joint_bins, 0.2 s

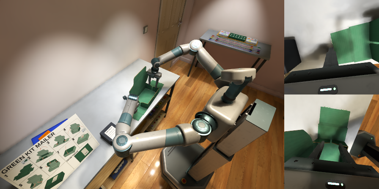R joints 115 12 -124 86 -62 66 -44, 649 -42 941, 1 0 -100, -97 -25 -1, 63. L joints 87 61 -91 117 -99 86 -113, 549 344 874, 11 3 -99, 17 -98 -1, 0. Torso joints 646. Base. Camera 53 750 1845, 46 -50 -73, -71 -71 4

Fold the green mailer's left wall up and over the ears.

128 128 128 128 128 128 128 129 125 134 128 150 98 123 146 0 128 128 128 128
